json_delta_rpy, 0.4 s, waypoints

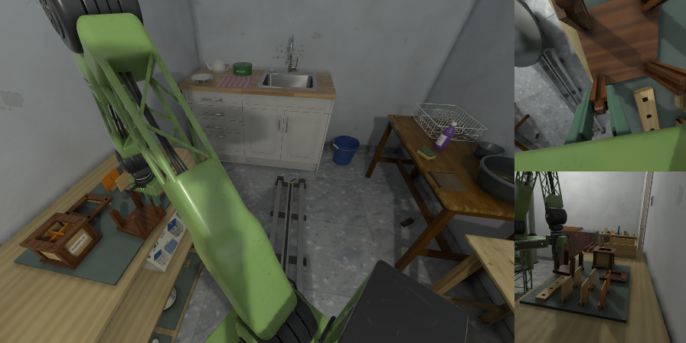R 707 -29 90, 0 0 -100, 92 39 0, 21. Base. Camera -3 131 767, 51 -57 -64, -74 -67 0

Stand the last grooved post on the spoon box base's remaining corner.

{"arm": {"position": {"x": 0.3, "y": 0.0, "z": 0.1}, "rotation": {"roll": 0.0, "pitch": -0.1, "yaw": 0.5}, "grip": 0.38}, "base": {"forward": -0.3, "left": 0.4, "turn_left": 0.0}}
